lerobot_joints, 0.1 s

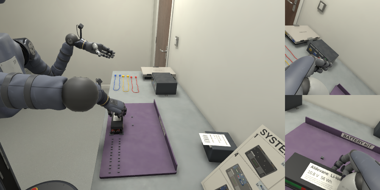R joints 89 14 -114 105 36 -63 126, 517 63 62, 5 34 -94, 99 -12 1, 36, tips 15 12 124, 15 80 125, 7 45 63, -10 43 56, -22 42 51. L joints 7 42 32 135 56 -79 86, 482 340 327, 60 -69 -41, -73 -68 8, 96, tips 15 12 123, 21 -106 124, 4 -106 125, -13 -107 122, -28 -104 102. Torso joints 739. Camera 459 -713 566, 22 87 -44, 97 -22 4
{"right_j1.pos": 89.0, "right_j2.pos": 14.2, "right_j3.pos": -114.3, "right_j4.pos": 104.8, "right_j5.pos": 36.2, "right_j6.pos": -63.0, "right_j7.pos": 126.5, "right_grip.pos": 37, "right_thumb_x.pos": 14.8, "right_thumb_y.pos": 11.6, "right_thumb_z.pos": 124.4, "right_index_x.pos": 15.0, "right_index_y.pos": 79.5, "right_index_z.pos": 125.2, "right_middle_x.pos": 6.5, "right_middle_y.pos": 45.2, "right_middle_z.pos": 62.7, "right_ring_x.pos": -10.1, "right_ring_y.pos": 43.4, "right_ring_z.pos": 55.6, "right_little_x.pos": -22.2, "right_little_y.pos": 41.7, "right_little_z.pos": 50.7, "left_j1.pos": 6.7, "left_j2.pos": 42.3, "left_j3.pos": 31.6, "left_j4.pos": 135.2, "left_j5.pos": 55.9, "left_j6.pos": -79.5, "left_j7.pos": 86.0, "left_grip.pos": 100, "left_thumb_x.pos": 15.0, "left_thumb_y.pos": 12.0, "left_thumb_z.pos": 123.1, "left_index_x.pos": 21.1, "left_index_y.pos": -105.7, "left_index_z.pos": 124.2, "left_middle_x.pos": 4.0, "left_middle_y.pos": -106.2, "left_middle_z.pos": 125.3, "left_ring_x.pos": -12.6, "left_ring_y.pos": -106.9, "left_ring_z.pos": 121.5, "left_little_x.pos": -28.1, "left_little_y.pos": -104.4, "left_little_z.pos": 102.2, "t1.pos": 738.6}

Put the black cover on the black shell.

{"right_j1.pos": 88.6, "right_j2.pos": 14.9, "right_j3.pos": -113.9, "right_j4.pos": 104.1, "right_j5.pos": 37.4, "right_j6.pos": -61.2, "right_j7.pos": 125.7, "right_grip.pos": 22, "right_thumb_x.pos": 15.9, "right_thumb_y.pos": 30.6, "right_thumb_z.pos": 122.3, "right_index_x.pos": 16.8, "right_index_y.pos": 61.1, "right_index_z.pos": 122.2, "right_middle_x.pos": 6.5, "right_middle_y.pos": 44.5, "right_middle_z.pos": 62.4, "right_ring_x.pos": -10.3, "right_ring_y.pos": 43.7, "right_ring_z.pos": 55.4, "right_little_x.pos": -21.8, "right_little_y.pos": 41.7, "right_little_z.pos": 50.6, "left_j1.pos": 6.7, "left_j2.pos": 42.3, "left_j3.pos": 31.5, "left_j4.pos": 135.2, "left_j5.pos": 55.8, "left_j6.pos": -79.5, "left_j7.pos": 86.0, "left_grip.pos": 100, "left_thumb_x.pos": 15.0, "left_thumb_y.pos": 12.0, "left_thumb_z.pos": 123.1, "left_index_x.pos": 21.1, "left_index_y.pos": -105.6, "left_index_z.pos": 124.2, "left_middle_x.pos": 4.0, "left_middle_y.pos": -106.2, "left_middle_z.pos": 125.3, "left_ring_x.pos": -12.6, "left_ring_y.pos": -106.9, "left_ring_z.pos": 121.5, "left_little_x.pos": -28.1, "left_little_y.pos": -104.4, "left_little_z.pos": 102.2, "t1.pos": 738.6}
